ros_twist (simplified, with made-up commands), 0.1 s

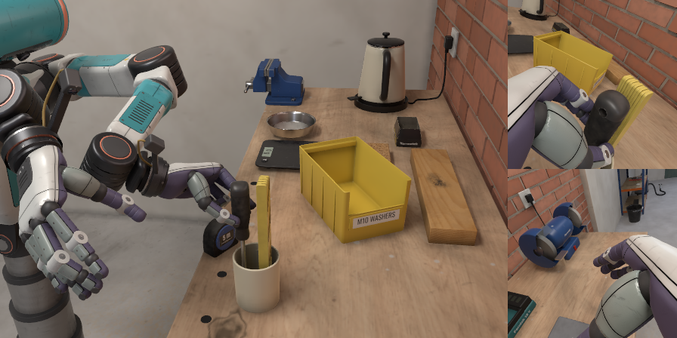R 497 -461 300, 77 3 -64, 3 -100 0, 93, tips 15 -10 122, 21 103 119, 4 105 123, -13 105 119, -28 102 98. L 576 -198 182, 77 -25 -58, -31 -95 0, 29, tips 15 -21 122, 24 -65 123, 7 -65 123, -9 -31 78, -18 -32 70. Camera 731 -884 616, -17 87 -46, 99 17 -3

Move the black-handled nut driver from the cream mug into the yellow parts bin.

right_twist: {linear: {x: 0.000, y: 0.001, z: 0.000}, angular: {x: 0.00, y: 0.00, z: 0.00}}
right_gripper: {position: 0.093}
right_thumb: {thumb_x: 0.000, thumb_y: 0.000, thumb_z: 0.000}
right_index: {index_x: 0.000, index_y: 0.000, index_z: 0.000}
right_middle: {middle_x: 0.000, middle_y: 0.000, middle_z: 0.000}
right_ring: {ring_x: 0.000, ring_y: 0.000, ring_z: 0.000}
right_little: {little_x: 0.000, little_y: 0.000, little_z: 0.000}
left_twist: {linear: {x: 0.000, y: 0.001, z: 0.000}, angular: {x: 0.00, y: 0.00, z: 0.00}}
left_gripper: {position: 0.012}
left_thumb: {thumb_x: 0.000, thumb_y: -0.050, thumb_z: -0.022}
left_index: {index_x: -0.011, index_y: 0.038, index_z: -0.010}
left_middle: {middle_x: 0.001, middle_y: 0.026, middle_z: -0.011}
left_ring: {ring_x: 0.000, ring_y: 0.000, ring_z: 0.000}
left_little: {little_x: 0.000, little_y: 0.000, little_z: 0.000}
